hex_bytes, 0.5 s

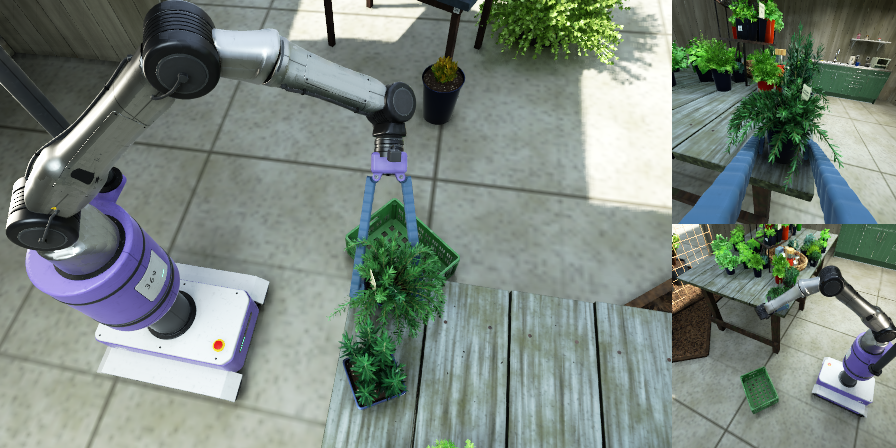R 41 953 345, -5 54 -84, -100 0 6, 101. Camera 1888, -7 87 48, 100 8 0

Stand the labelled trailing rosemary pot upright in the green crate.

83C7FC84A7FE78C80677D
